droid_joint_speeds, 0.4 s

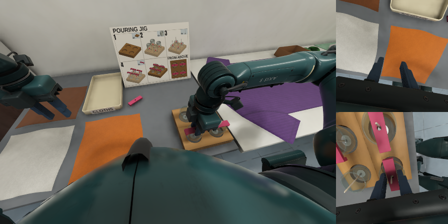R joints 92 51 -93 140 -89 88 -3, 284 -155 86, 0 1 -100, -100 -3 0, 26. L joints 108 66 -96 119 101 -96 53, 381 280 162, 0 0 -100, 0 -100 0, 39. Torso joints 300. Base. Head -12 52. Camera 103 -15 441, 61 -12 -78, -20 -98 0

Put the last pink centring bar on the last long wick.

[0.03, 0.00, 0.03, 0.00, 0.05, 0.02, 0.00, 0.77, 0.00, 0.00, 0.00, 0.00, 0.00, 0.00, 0.00, 0.65, 0.000, 0.000, 0.000, 0.000, 0.00, 0.00]
